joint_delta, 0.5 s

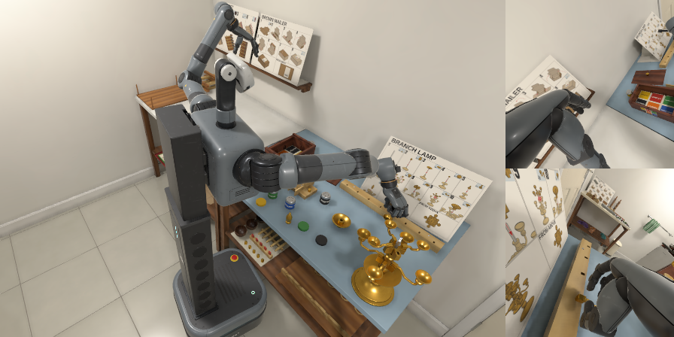R joints 88 37 -121 60 88 -75 136, 693 -328 53, 3 -1 -100, -3 -100 1, 7, tips 18 30 108, 25 63 109, 6 43 75, -13 41 67. L joints 2 88 52 94 97 -107 -4, 399 549 496, 1 0 -100, -98 20 -1, 96, tips 17 13 122, 29 -106 123, 6 -107 125, -18 -107 121. Torso joints 634. Base. Camera -282 -759 966, 39 67 -63, 88 -47 5

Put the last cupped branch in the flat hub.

R468469505444496511488499t500499500i500500500m500500500r500500500 L500501499500500501500500t500500500 B500500500
